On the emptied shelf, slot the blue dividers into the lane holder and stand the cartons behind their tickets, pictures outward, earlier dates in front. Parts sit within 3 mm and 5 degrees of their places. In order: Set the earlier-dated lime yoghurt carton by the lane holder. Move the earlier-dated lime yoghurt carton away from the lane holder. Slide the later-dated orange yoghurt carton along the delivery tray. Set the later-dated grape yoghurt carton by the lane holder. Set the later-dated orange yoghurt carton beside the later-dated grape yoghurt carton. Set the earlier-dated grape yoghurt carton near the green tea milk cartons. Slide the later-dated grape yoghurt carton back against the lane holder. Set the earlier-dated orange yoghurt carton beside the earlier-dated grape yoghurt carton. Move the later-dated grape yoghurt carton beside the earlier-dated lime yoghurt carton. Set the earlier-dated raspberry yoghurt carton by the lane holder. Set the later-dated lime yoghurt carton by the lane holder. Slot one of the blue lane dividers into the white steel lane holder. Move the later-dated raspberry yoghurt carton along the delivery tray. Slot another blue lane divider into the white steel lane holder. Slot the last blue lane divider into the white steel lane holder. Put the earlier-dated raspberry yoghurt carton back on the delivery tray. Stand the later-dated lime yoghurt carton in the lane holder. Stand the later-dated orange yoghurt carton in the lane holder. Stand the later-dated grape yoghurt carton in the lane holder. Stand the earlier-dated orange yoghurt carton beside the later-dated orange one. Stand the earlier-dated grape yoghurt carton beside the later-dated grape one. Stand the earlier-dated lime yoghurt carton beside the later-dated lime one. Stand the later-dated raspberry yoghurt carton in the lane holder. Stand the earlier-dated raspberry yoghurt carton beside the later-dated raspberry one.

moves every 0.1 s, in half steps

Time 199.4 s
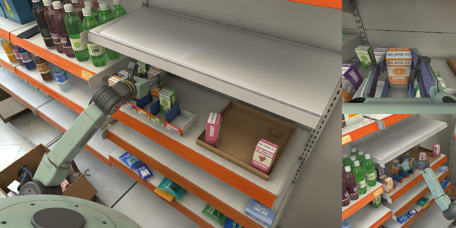C542 R477628446553523582584500445051e391671351

R481516477492518506500
R489528487493510504500
R498542493
R500548498
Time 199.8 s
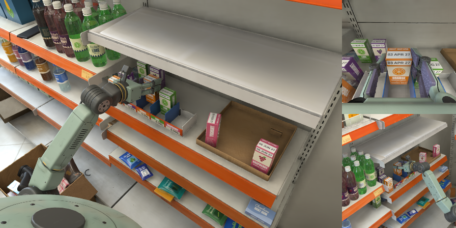C542 R474633443559529575579500438051e389675349

R500542500
R500526500
R498512500
hold
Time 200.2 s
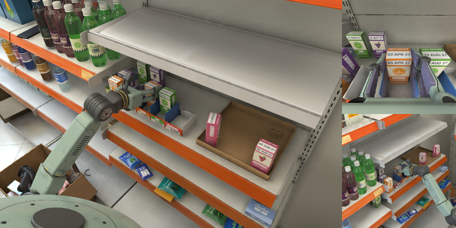C542 R474640443559529575579500438051e388679348

hold
hold
R500500500500500500507
hold
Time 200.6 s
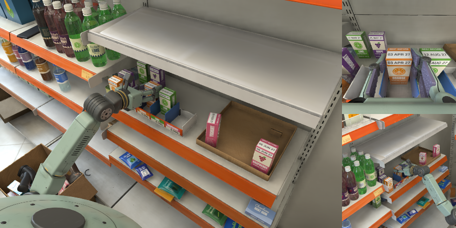C542 R474640443559529575579500438055e388679348

hold
hold
R496496493
R485488480
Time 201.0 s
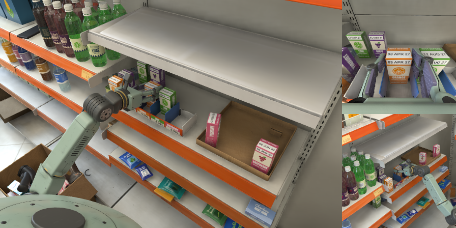C542 R474639442559529575579500438058e388679347

R474478471
R470476470
R469472478500502500503
R466466489
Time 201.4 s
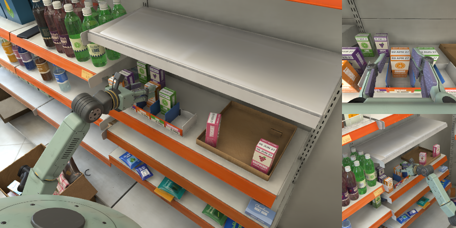C542 R467634436560529575578500438060e385678343

R463464517
R461462548502500499500
R465470572503500497500
R476486585
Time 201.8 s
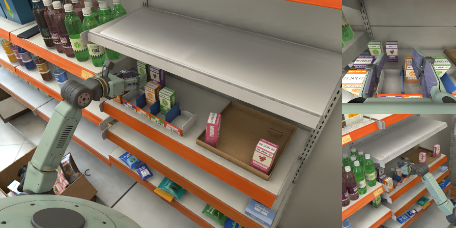C542 R460627447560527575578499437061e388675347

R493506585502500499500
R508522582
R526532579
R542532570498498501500
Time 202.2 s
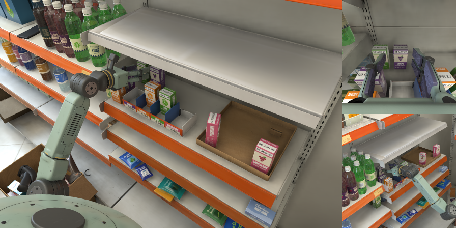C542 R463631463561527575578500437061e394675356

R547528557497498503500
R544522540
R529518524500498502500
R514508510
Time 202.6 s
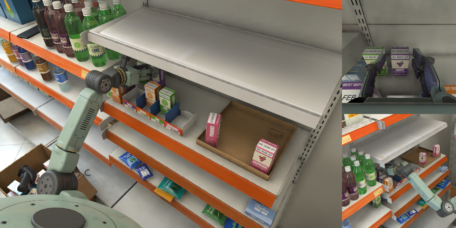C542 R470635471560529575578500438061e400674362

hold
hold
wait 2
R505504503
R512508509
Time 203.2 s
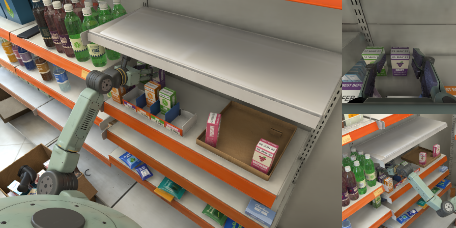C542 R471636471559529575578500438061e400673362

R520516519
R524520527
R524522529
R520520526
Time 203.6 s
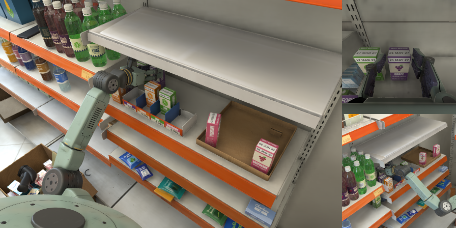C542 R475639476559529575578500438061e404674365

R514512518
R509508513
hold
hold
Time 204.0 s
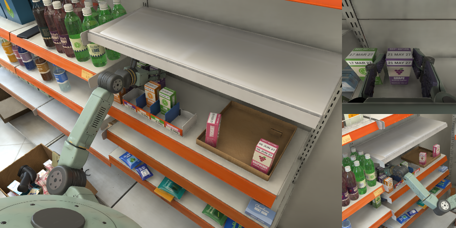C542 R477641479559529575578500438061e406675367

hold
R500500500498500500488
hold
hold
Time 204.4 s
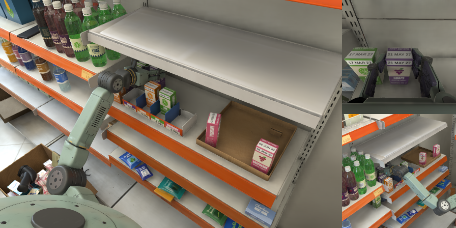C542 R477641479560529575578499438053e406675367

hold
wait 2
R498494500
R499486498
R496476491502500500500
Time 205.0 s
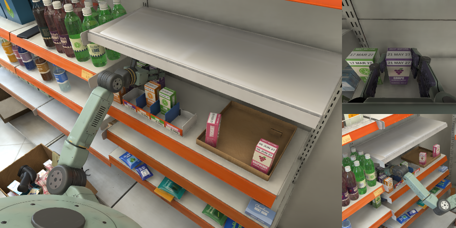C542 R477640478559530575578500438051e406674367

R490470481502502499500
R482470475
R478474474503502497500
R482482481
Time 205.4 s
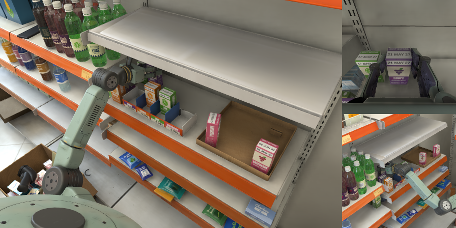C542 R474635474561528575578500437051e403673365

R490492491502500499500
hold
hold
hold
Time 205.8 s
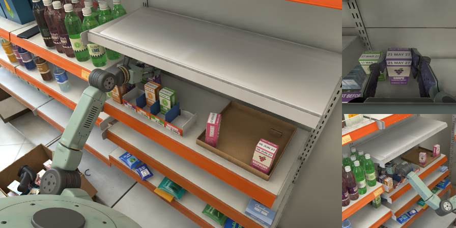C542 R473634473561527575578500437051e402673364

R485492484502500499500
R471484466505500497500
R458474446505500495500
R455468433505500495500
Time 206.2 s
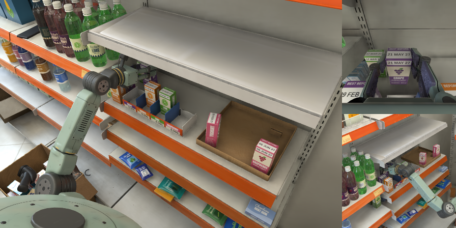C542 R468631467561524576578500437051e398675360

R455464433
R462466445498498501500
R474482463493498504500
R483498477492500506500
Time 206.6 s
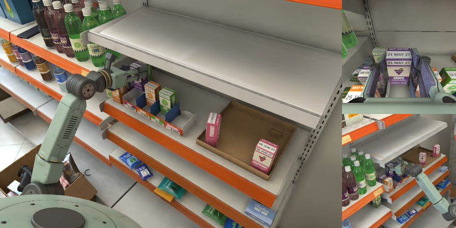C542 R460625455560525576579500438051e392673352

R494528490492500506500
R503546495
R507556498
R502554500
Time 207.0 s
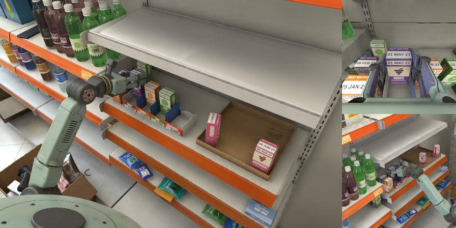C542 R460634454559529575579500438051e390676350

R500540500
R500526500
hold
R500504500
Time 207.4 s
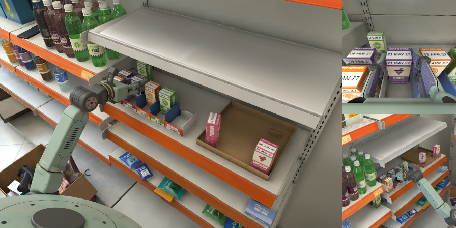C542 R460640454559529575579500438051e389681349

hold
hold
R500500500500500502507
hold
hold
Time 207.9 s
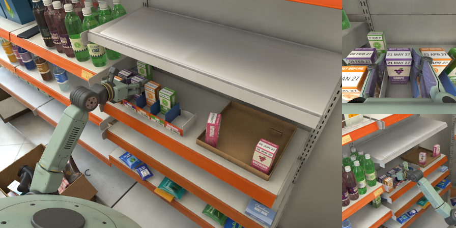C542 R460640454559529575579501438058e389680349

hold
R494494492
R481484477
R468474463
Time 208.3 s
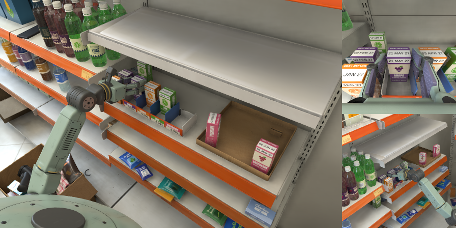C542 R458638451559529575579500438058e388680347

R459468459
R446464462
R431466470
R417482485
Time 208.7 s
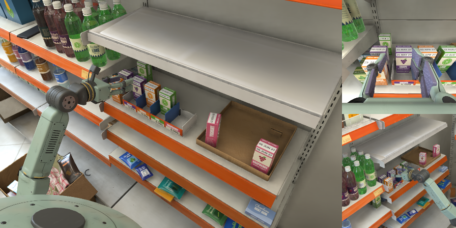C542 R446631444559529575579501438058e384678341

R408502504
R419520519
R445526529
R477524527
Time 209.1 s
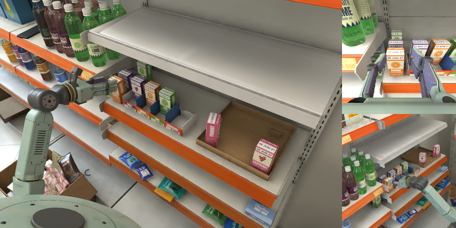C542 R432635448559529575578500438058e384681340

R492514516
hold
hold
hold
R506506510
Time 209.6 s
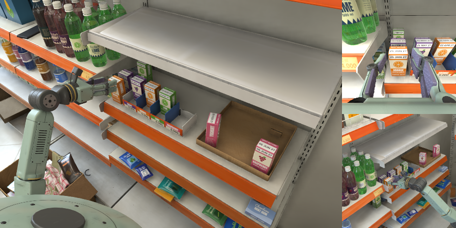C542 R431636449559529575579500438058e384682340

R511514521
R520524534
R526526537
R525522531
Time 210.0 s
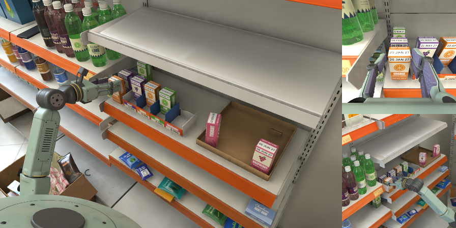C542 R435640455559529575579500438058e386683344

R516512518
R506504508
hold
hold
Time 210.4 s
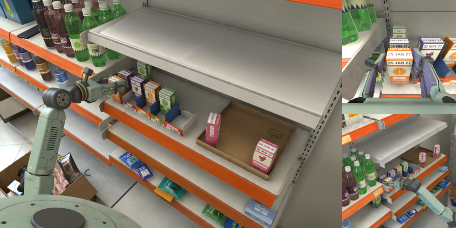C542 R437641457559529575579500438058e387684346

R500500500500500500491
hold
hold
hold
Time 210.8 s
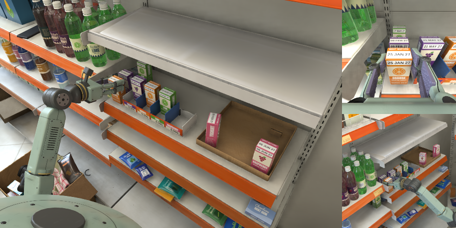C542 R437641457559529575579500438051e387684346

R500496498
R500488498
R496478493
R492470483498498500500
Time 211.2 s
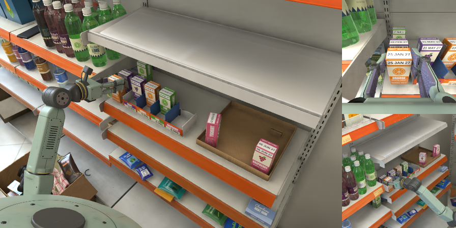C542 R437639457559530575579500438051e387682346

R487470478
R487472476
R490482483
hold
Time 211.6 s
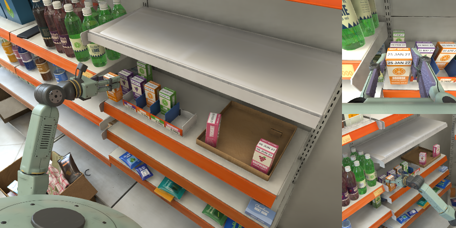C542 R434634453558530575579500439051e386679343

hold
R500500500
hold
R502488499
R507472498
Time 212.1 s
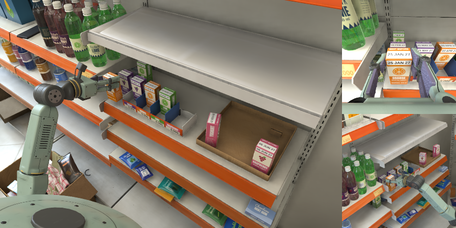C542 R434634452558530575579500439051e386679343

R517456492500498500500
R526456486
R544458474502500500500
R562460460e502480500
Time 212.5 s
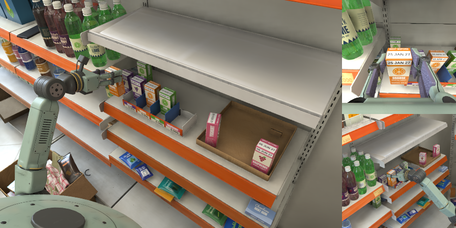C542 R440625450558530576580500439051e386672344

R577464449e500482498
R588474444500502498500e500478494
R586490447500504498500e496488491
R580506452
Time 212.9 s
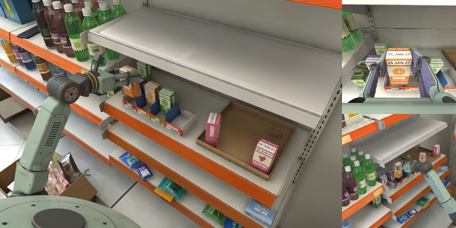C542 R456620439559530575579500439051e386669342

R562518466
R544532480
R526542494
R518552502
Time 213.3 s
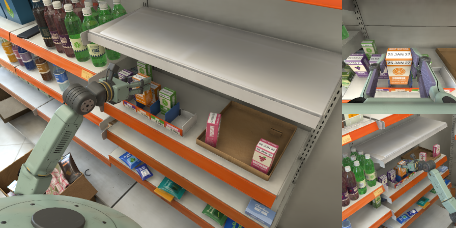C542 R467626434559529575579500438051e385671341

R511560505
R506558501
R500548500
R500532500
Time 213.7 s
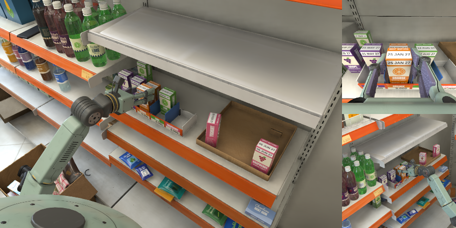C542 R468638435559529575579500438051e384679340

R500516500
hold
hold
R500500500500500500507
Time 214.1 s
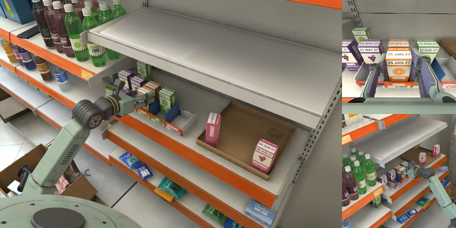C542 R468640435559529575578500438051e383680340

hold
hold
hold
R499498498
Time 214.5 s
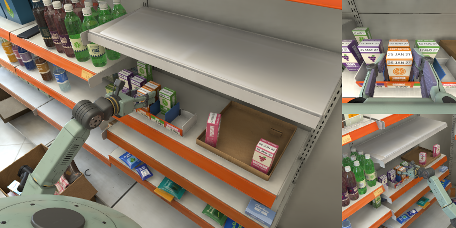C542 R468640435559529575578500438058e383681340

R489492487
R478482474
R470476465
R465474466
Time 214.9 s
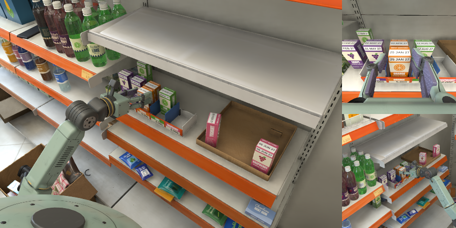C542 R464637430559529575579500438058e382680336

R457476481
R446480501
R438488534
R434494564500498500500
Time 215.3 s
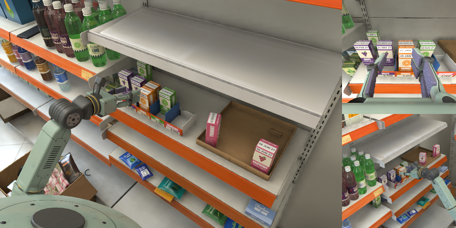C542 R454632430559529575578500438058e381680334

R437500585
R444504589
R457510590
R467514589
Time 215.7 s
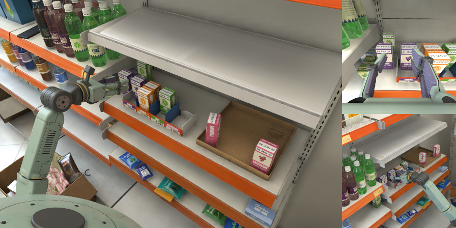C542 R442633448559529575579499438058e385679342

R483516574
R495514554
R500510531
hold
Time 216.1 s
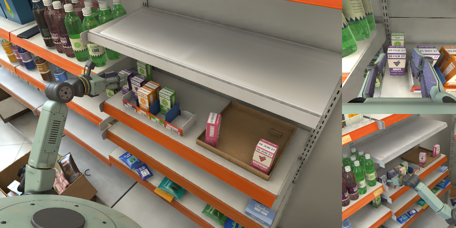C542 R440636459559529575579500438058e389679348

hold
R500500500
R501500502
R505506514
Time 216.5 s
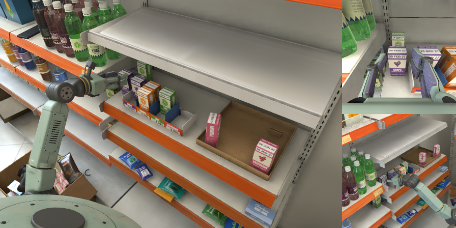C542 R440636460559529576579500439058e389679348

R510512527
R518520535
R524522537
R521520530
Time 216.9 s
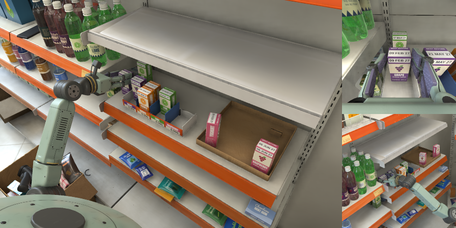C542 R444640467559529575579500439058e391679352

R516514518
R506504508
hold
R500500500
R500500500500500502491
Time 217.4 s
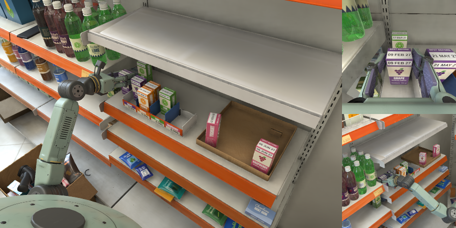C542 R445641469559529576579500439058e393680354

hold
R500500500
hold
R498498500
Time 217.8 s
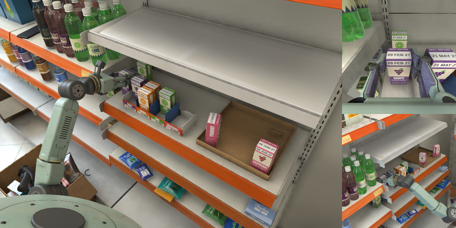C542 R445641469559530575579500439051e393679354

R499488496
R498474491
R492460482
R489460477500498498500
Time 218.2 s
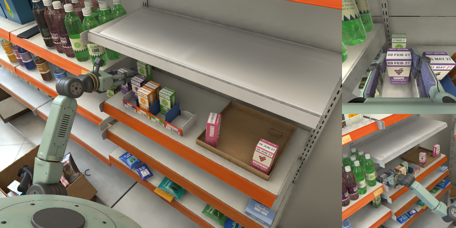C542 R445637467558530575579500439051e392677353

R490474483
hold
hold
hold
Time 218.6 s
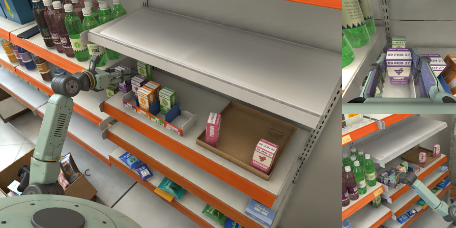C542 R444634465558529576580500439051e392675352

R491482485
R483466471
R482454456502500500500
R494462449
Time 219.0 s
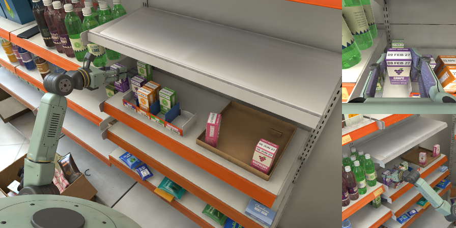C542 R441628459558529576580500439051e390673350

R515472442500502500500
R536482441
R550502449500502500500
R555520462
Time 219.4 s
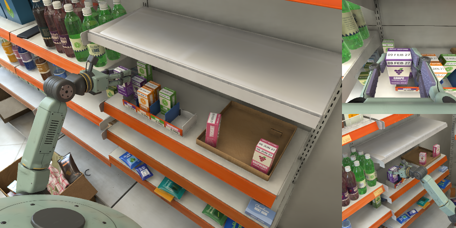C542 R448626447558529576579500439051e386672344

R544534480500502500500
R531542493
R515550500
R506552500
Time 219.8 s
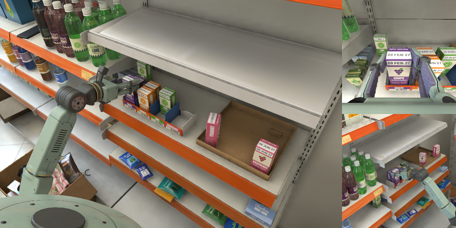C542 R454635446559529575579500438051e385677342

R500540500e499536498
R500526500
R500512500
hold
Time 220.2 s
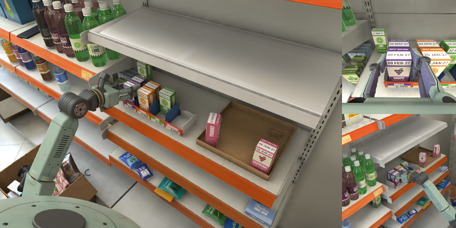C542 R454639446559529575579500438051e385683342

hold
R500500500500500500507
hold
hold
hold
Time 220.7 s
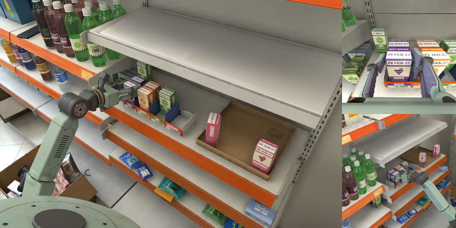C542 R454639446559529575579500438058e385683342

R499500498
R491492487
R481484477
R474478471
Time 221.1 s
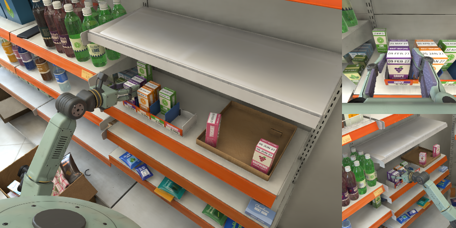C542 R452638443559529575579500438058e384683340

R470474470
R468470480
R469464492502500499500
R479462519505500497500
